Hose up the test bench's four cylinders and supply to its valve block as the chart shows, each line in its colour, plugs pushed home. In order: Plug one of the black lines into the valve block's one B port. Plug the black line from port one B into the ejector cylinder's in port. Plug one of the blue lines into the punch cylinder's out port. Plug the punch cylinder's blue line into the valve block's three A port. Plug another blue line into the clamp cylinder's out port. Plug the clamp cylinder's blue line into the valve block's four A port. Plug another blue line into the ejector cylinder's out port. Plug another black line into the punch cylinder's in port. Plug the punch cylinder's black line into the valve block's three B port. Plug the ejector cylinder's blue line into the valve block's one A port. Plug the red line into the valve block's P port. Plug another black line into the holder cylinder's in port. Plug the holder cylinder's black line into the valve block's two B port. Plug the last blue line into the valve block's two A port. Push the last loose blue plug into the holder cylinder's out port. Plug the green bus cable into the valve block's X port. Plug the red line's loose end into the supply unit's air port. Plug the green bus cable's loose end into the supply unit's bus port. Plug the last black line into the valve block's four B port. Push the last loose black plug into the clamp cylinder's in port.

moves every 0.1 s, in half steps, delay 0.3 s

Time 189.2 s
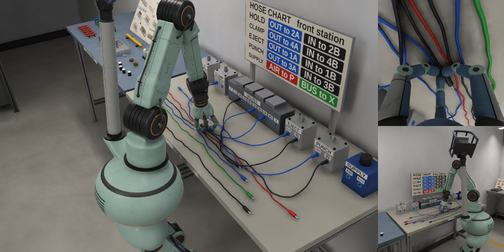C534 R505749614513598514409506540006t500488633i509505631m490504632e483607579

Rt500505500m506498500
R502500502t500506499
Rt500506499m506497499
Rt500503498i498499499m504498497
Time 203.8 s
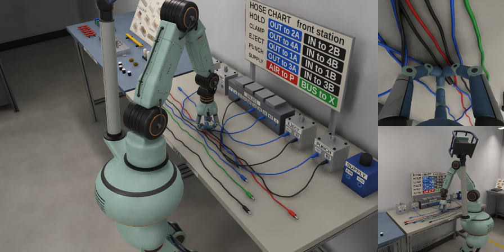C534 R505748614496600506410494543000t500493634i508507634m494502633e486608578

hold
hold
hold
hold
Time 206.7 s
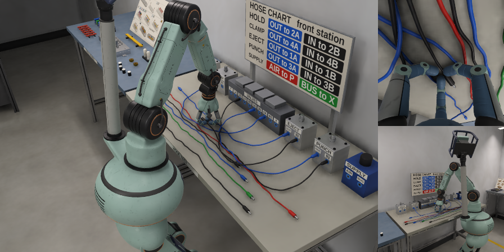C534 R506750627494599513413489548012t500486632i511507632m487508633e488612584

Rt500502501i499498501m503498500
Rt500504501i497498501m505497500
Rt500504500i496498500
Rt500505500i495497500m505497500
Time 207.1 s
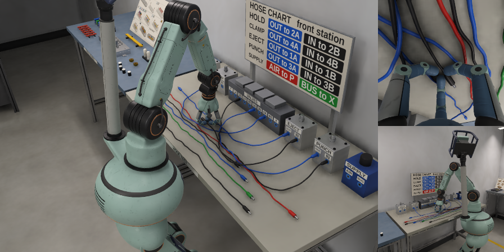C534 R506750627494599512413489548012t500486632i512507632m488507633e488612584

Rt500505500i495497500m505498500
Rt500505500i500500499m506498499
R500504500t500503499m506498499
Rt500500499m506498499
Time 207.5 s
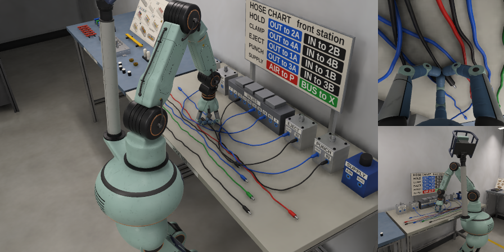C534 R506750627494599512413489548003t500491633i510506633m492503633e488612584

R500502500t500502498i496497498m503498497
R500486500t500505497i493495496m506497495
R500464500t500507496i491494494m507496493
R500454500t500505497i494496496m506497495
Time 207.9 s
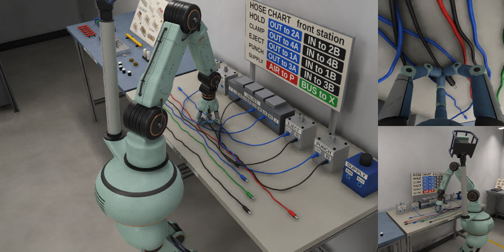C534 R506750627494599513413489548001t500492633i511507633m495503634e488612584

R500456500t500503498i496497497m504498496
R500470500
hold
Rm505498497
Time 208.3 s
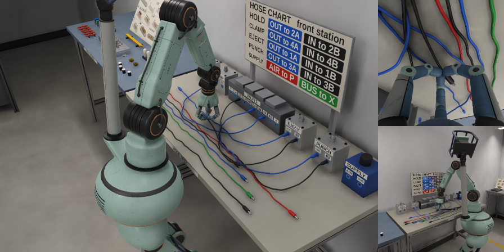C534 R506743627494599513413489548001t500493633i510507633m494502634e485608580

R500500500
hold
Rt500504498i495496497m505498496
R506494500502506500500t500506496i492495495m508496494
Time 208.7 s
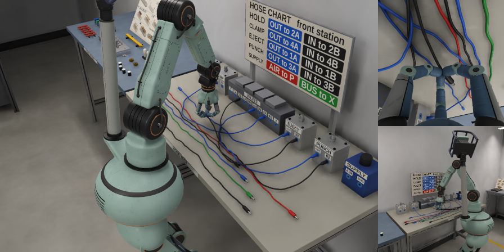C534 R506740627494599513413489548001t500493633i510507633m494503633e483606578

R512488498500516500500t500507496i491494494m510495493
R518482495500526500500i491494493
R524480493500532500500
R528478493500536500500
R528480493498536500500t500506495
